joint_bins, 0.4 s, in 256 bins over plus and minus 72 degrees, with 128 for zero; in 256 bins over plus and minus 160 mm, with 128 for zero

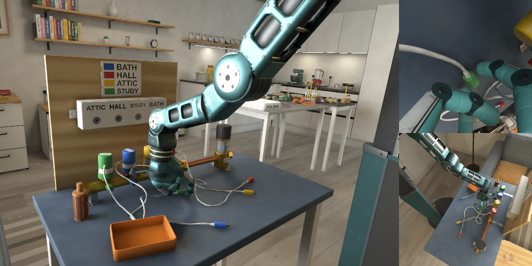R joints 57 30 38 7 -69 81, 263 -407 10, -42 -36 -83, -64 -53 55, 37, tips 0 29 106, 22 13 152, -22 13 152. Torso joints 813. Base. Camera 388 324 395, -23 -94 -25, -97 22 6

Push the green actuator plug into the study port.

128 127 129 128 127 128 23 128 128 128 113 119 122 143 119 123 128 128 128 128
